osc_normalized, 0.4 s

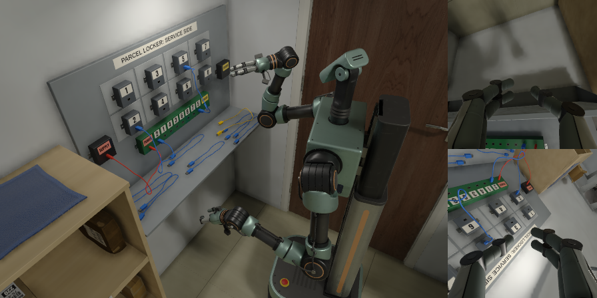R 488 -119 1288, 83 54 -15, -37 72 58, 27, tips 0 -23 145, 12 22 147, -12 22 147. L 506 213 758, 74 -31 -59, 47 87 14, 26, tips 0 22 145, 12 -22 147, -12 -21 146. Base. Camera 46 999 1849, 32 -71 -62, -93 -38 -5

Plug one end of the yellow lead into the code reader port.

[0.026, 0.062, -0.444, -0.214, 0.118, 0.213, 0.57, 0.000, 0.000, 0.000, 0.000, 0.000, 0.000, 0.000, 0.000, 0.000, 0.002, 0.000, -0.001, 0.000, 0.000, 0.000, 0.58, 0.000, 0.000, 0.000, 0.000, 0.000, 0.000, 0.000, 0.000, 0.000, 0.000, 0.000, 0.000]
